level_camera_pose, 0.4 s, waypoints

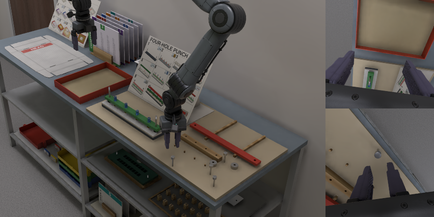R 57 1030 1395, 0 100 0, -97 0 -23, 29. L -357 880 1983, 0 100 0, 74 0 67, 94. Base. Camera 1145, 1 53 85, 100 -2 0
R514757599500600500403500477029 L411720746500600500574500567094 B500500500

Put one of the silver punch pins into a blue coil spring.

R516763595500600500404500473029
